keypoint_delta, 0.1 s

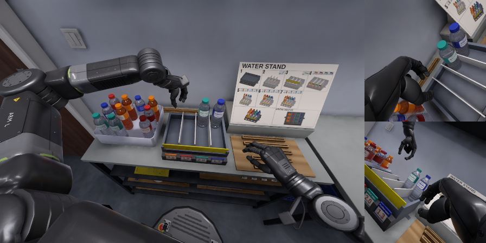R 244 436 226, -29 71 64, -29 -70 65, 16, tips 15 31 124, 24 62 126, 6 62 126, -10 40 66, -21 39 60. L -21 351 435, 0 100 0, -55 0 -84, 34, tips 15 -22 124, 24 -71 125, 6 -72 125, -10 -40 66, -22 -39 59. Base. Head 19 45. Camera 587, -1 74 67, 100 2 0

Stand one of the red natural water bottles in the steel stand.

R500500500502503497499497503t500500500i500500500m500500500r500499500l500500500 L447510489501499502495500495t500500500i500500500m500500500r500500499l500501500 B500500500
